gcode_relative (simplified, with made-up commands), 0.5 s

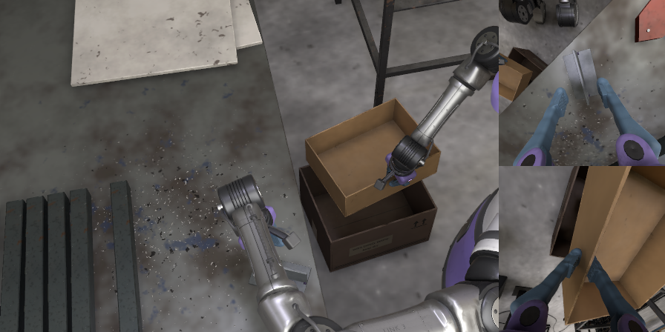R 445 -193 434, 22 -13 -97, 87 -42 25, 3. L 443 341 846, -20 -7 -98, -34 94 0, 50. Camera 18 786 2093, 40 -39 -83, -79 -61 -9

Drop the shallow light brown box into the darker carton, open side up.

T1 G91 G1 X9.3 Y9.2 Z-74.5 A-0.2 B0.0 C-7.8 S0.4
